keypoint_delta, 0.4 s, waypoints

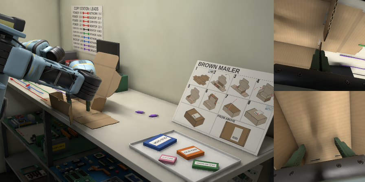R -269 480 1398, 0 100 0, 78 0 62, 83. L -343 428 1561, 26 94 21, -62 0 79, 3. Base. Camera 495, 0 26 96, 100 -1 0

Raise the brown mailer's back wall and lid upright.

R503513499493499499505501499 L486537487505496510511496502 B500500500
